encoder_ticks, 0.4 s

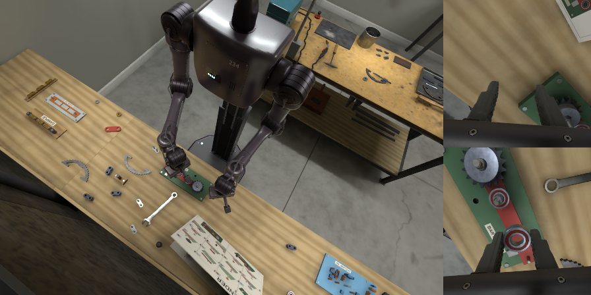R joints 2 -1 -24 88 -43 -91 -5, 394 -27 919, 1 0 -100, 95 -31 1, 34. L joints -14 1 -6 102 8 -88 38, 376 199 906, -1 0 -100, 64 -76 0, 47. Torso joints 942. Base. Camera 632 231 1967, -41 -14 -90, -53 84 11
2073,2037,1774,3055,1563,1016,1988,34,1890,2062,1975,3211,2141,1043,2485,47,942,0,0,2048

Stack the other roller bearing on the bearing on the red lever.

2098,2017,1690,3020,1599,1021,2029,28,1890,2062,1975,3211,2142,1043,2485,47,942,0,0,2048
